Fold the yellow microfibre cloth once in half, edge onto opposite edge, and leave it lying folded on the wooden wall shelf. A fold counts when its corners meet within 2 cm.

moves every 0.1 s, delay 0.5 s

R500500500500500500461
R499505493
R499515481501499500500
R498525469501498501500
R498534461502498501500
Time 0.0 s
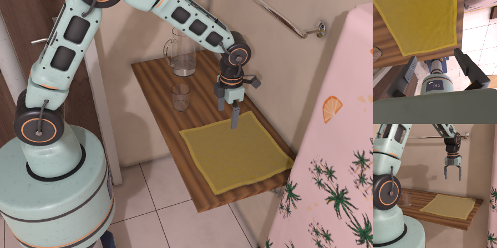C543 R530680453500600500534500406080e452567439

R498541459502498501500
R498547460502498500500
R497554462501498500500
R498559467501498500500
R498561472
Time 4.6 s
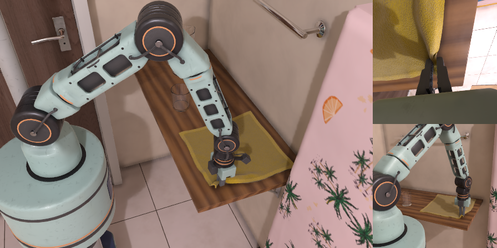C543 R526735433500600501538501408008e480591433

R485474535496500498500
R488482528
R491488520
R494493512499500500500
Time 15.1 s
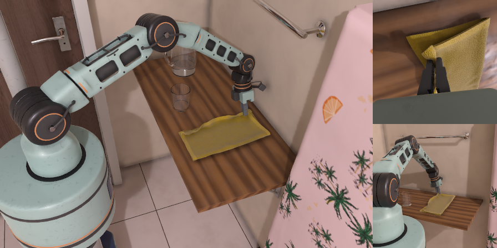C543 R557734513514597481534477409004e476626490

R500499500
hold
hold
hold
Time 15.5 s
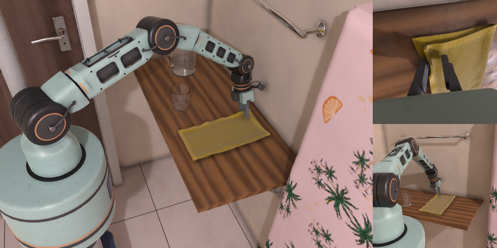C543 R558736515516597481538476411025e476629491

hold
R496495508502500501500
R492488516504500503500
R490475521506500505500
R489462520508500506540
R486451512508501506540
R481443503508501506540
R474443494506501505540
R467447487505500504540
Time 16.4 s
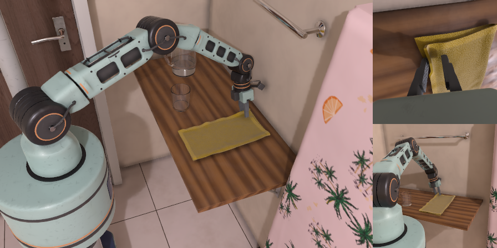C543 R557735517515597482538477410025e476628491

R462454481503500503518
R461462478
R470474482
R481485489
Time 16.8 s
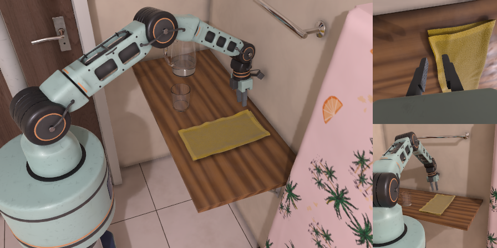C543 R554723522509599489539487409036e475619487

R492494495500500501500
R497498498
hold
hold
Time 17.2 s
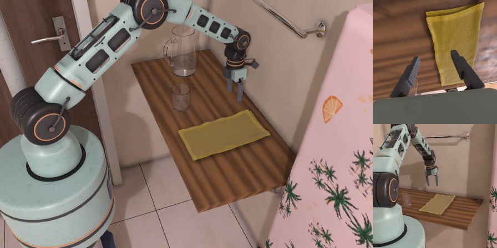C543 R544708517506600494539492408065e468601482

hold
hold
hold
hold
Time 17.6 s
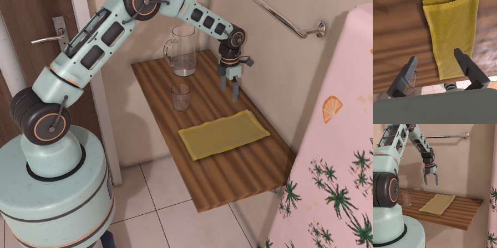C543 R539704515505600494539493408080e465595480

hold
hold
hold
hold
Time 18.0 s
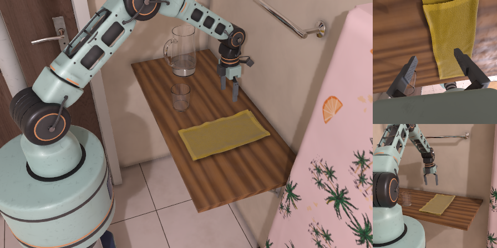C543 R539704514505600494539493408080e465595480

hold
hold
hold
hold
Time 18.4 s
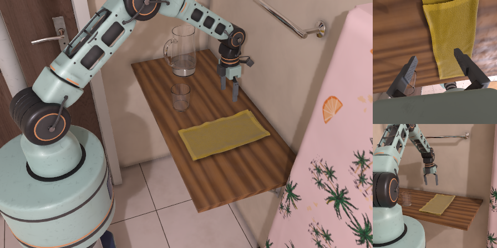C543 R539704514505600494539493408080e465595480

done
